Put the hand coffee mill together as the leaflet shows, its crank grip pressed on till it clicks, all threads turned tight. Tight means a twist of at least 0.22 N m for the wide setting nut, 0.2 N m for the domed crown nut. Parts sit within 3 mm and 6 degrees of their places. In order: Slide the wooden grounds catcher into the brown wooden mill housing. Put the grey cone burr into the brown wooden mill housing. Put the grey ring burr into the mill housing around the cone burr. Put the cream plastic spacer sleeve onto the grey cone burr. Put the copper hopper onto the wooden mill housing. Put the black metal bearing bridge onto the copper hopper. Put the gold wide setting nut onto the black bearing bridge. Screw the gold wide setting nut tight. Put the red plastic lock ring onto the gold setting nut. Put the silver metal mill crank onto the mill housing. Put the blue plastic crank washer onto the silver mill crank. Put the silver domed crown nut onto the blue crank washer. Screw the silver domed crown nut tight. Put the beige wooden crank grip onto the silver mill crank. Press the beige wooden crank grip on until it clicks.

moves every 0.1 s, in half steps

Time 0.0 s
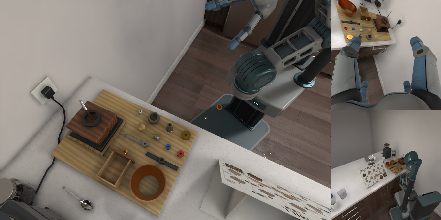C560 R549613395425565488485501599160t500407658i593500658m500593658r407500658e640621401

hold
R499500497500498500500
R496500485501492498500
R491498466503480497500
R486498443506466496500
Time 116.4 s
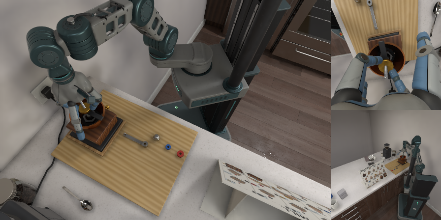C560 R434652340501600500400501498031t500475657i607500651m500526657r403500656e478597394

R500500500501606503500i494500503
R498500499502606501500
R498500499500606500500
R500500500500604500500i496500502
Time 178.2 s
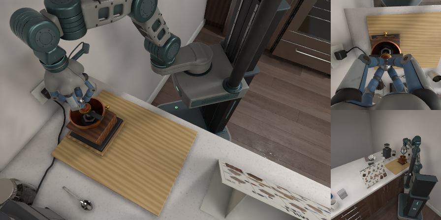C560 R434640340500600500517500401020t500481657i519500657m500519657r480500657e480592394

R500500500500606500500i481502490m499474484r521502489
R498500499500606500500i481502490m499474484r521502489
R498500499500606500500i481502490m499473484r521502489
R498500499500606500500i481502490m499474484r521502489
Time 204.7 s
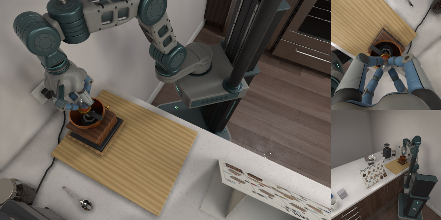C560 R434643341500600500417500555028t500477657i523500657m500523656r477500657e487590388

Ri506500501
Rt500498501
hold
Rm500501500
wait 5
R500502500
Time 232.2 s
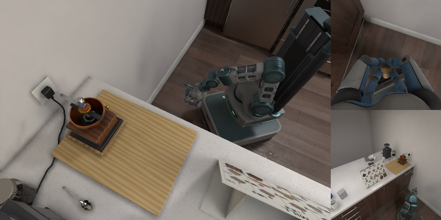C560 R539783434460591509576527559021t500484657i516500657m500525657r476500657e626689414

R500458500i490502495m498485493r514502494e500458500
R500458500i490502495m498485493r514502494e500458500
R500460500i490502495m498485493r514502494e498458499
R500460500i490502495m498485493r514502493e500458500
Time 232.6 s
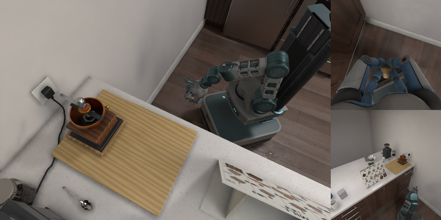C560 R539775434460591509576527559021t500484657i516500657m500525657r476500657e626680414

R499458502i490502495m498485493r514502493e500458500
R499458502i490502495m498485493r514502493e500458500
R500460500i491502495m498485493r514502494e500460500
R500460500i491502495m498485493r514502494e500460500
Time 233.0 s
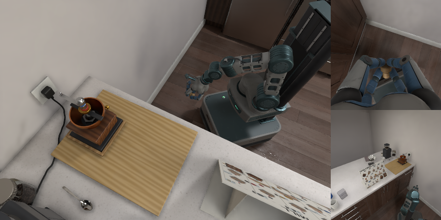C560 R539766434460591509576527559021t500484657i516500657m500525657r476500657e626671414

R500460500i490502495m498485493r514502494e500460500
R500458500i490502495m498485493r514502493e500460500
R500458500i491502495m498485493r514502493e500460500
R500460500i491502495m498485493r514502493e500460500
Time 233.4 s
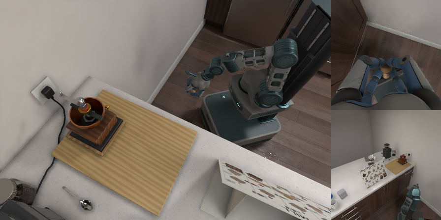C560 R539757434460591509576527559021t500484657i516500657m500525657r476500657e626663414

R500462500i491502496m498485493r514502494e499460502
R500460500i491502496m498485493r514502494e499458502
R500454500i491502496m497485493r514502494e500456500
R500456500i490502496m497485493r514502494e501456498
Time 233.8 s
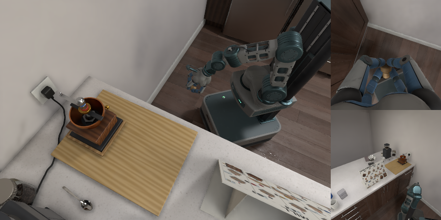C560 R539748434460591509576527559021t500484657i517500657m500525657r476500657e626654414

R500458500i490502496m497485493r514502494e498458499
R500458500i491502496m497485493r514502494e500458500
R500458500i491502495m497485493r515502494e500458500
R500460500i491502495m497485493r515502494e500458500
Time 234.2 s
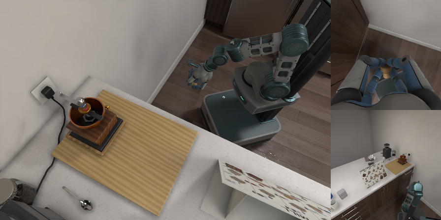C560 R539739434460591509576527559021t500484657i516500657m500525657r476500657e626645414

R500460500i491502495m497485493r515502494e500458500
R500458500i491502496m497485493r515502494e500458500
R500456500i491502496m497485493r515502494e500458500
R500460500i491502496m497485493r515502493e499458502
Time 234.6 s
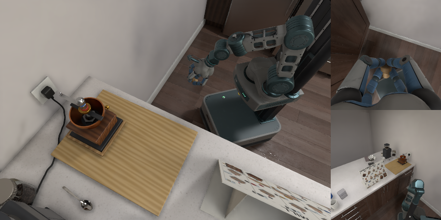C560 R539730434460591509576527559021t500484657i517500657m500525657r476500657e626636414

R500466500i491502496m497485493r515502493e495458502
R499472502i491502496m497484493r515502493e493462501
R499478502i491502496m497484493r515502493e496474500
R500486500t499506498i491502496m497484493r515502493e500486500
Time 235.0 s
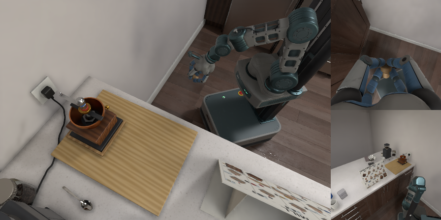C560 R539725434461591509576527559021t500484657i517500657m500525657r476500657e625628414

R501492498i491502496m497484493r515502493e503494499
R500496500i491502495m497485493r515502493
Rt499506497i491502496m497485493r515502493
Rt499506497i491502496m497485493r515502493
Rt499506497i491502496m497485493r515502493
Rt499506497i491502496m497484493r515502493
R500498500t499506497i491502496m497484493r515502493
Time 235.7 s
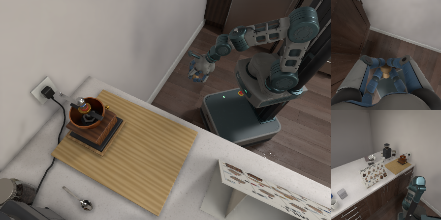C560 R539724434460591509576527559021t500484657i517500657m500525657r476500657e625628414

R500490500t499506497i491502496m497484493r515502493e500492500
R500478500t499506497i491502496m497485493r515502493e500478500
R500466500t499506497i491502496m497484493r515502493e500466500
R500456500i491502496m497484493r515502493e502460501
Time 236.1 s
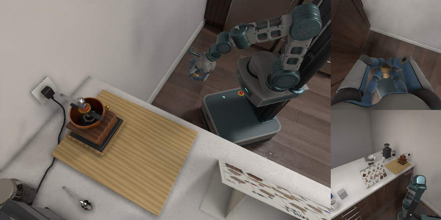C560 R539720434460591509576527559021t500484657i517500657m500525657r476500657e626624414

R500446500i491502496m497484493r515502493e505456498
R502450501i491502496m497484493r515502493e503456499
R500454500i491502496m497484493r515502493e500456500
R500456500i491502496m497484493r515502493e500456500
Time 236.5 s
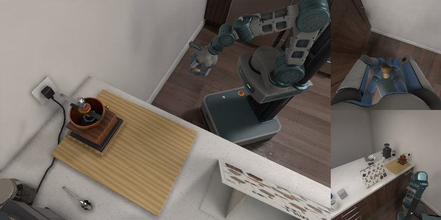C560 R539710434460591509576527559021t500484657i517500657m500524657r476500657e626614414

R500456500i491502496m497484493r515502493e500458500
R500462500i491502496m497484493r515502493e497460501
R499460502i491502496m497484493r515502493e497458501
R499456502i491502496m497484493r515502493e500456500
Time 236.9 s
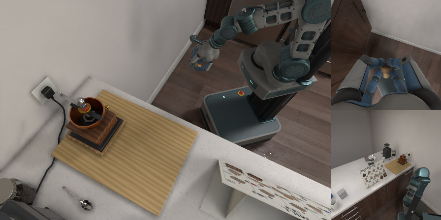C560 R539701434460591509576527559021t500484657i517500657m500524657r476500657e626605414

R500456500i491502496m497484493r515502493e500456500
R501458498i491502496m497484493r515502493e500456500
R500458500i491502496m497484493r515502493e500456500
R499456502i491502496m497484493r515502493e500456500
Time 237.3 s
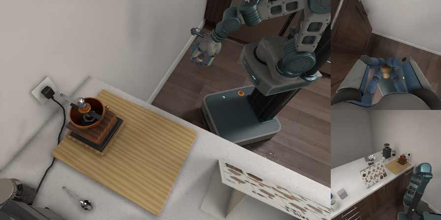C560 R539691434460591509576527559021t500484657i517500657m500524657r476500657e626596414

R500458500i491502496m497484493r515502493e498458499
R500466500i491502496m497484493r515502493e496460500
R500480500i491502496m497484493r515502493e495470502
Ri491502496m497484493r515502493
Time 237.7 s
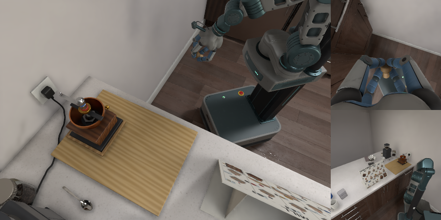C560 R539685434460591509576527559021t500484657i517500657m500524657r476500657e625588414

Ri491502496m497484493r515502493
Ri491502496m497484493r515502493
Ri491502496m497484493r515502493
Ri491502496m497484493r515502493
Ri491502496m497484493r515502493
R500498500i491502496m497484493r515502493
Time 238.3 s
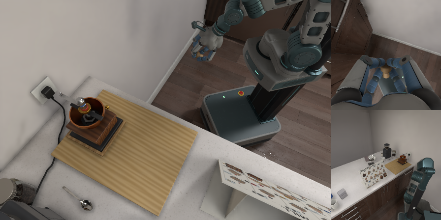C560 R539685434460591509576527559021t500484657i517500657m500524657r476500657e625588414

R497494497500498500500i491502496m497484493r516502493
R494488493500496500500i491502496m497484493r516502493
R491480490500492500500t499505498i491502496m497484493r516502493
R489474486500490500500t499505498i491502496m497484493r516502493
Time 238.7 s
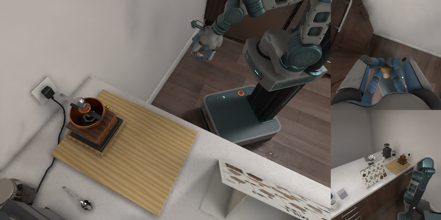C560 R538682433460591508574527562022t500484657i517500657m500524657r476500657e626587414

R485468480499488502500i491502496m497484493r516502493e501492492
R484462478499488502500i491502496m497484493r516502493e505492489
R482456477499488502500t499506497i491502495m497484492r516502492e506494492
R485452474499486502500t499507496i489502494m497482491r518502491
